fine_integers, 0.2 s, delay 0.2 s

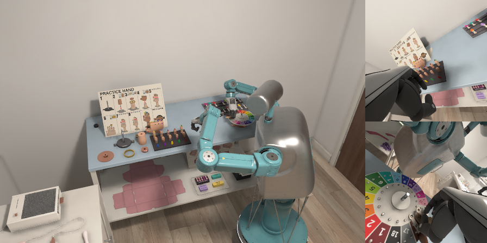R 362 -342 65, 5 2 -100, -30 95 1, 0, tips 17 35 106, 19 54 108, 6 44 68. L 522 2 165, 0 0 -100, -87 49 0, 7, tips 18 -31 106, 18 -63 108, 6 -44 74. Base. Camera 256 1340 1221, 21 -79 -58, -97 -24 -2
36167,-34175,6539,-4758,30502,231,0,1722,3497,10630,1885,5380,10781,614,4367,6846,52223,199,16537,-15808,27138,6,726,1802,-3094,10633,1787,-6284,10810,629,-4354,7384,0,0,0

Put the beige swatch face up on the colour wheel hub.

36088,-34590,6378,-4686,30522,125,0,1745,3720,10527,1908,5122,10723,603,4360,6896,52196,194,16568,-15804,27137,0,743,1805,-3047,10700,1783,-6269,10798,627,-4365,7407,11,9,-4
